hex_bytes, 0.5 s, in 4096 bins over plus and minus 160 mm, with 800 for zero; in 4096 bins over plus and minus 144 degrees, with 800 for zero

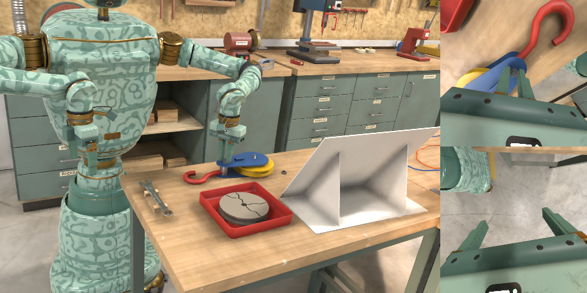R -339 512 1001, 0 100 0, 66 0 -75, 110. L 63 559 1202, 0 100 1, -86 0 50, 16. Base. Camera 622, 3 40 92, 100 -8 0

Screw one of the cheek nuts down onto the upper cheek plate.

8008008008008008000007FE8027F77FF805B88FF7800800800
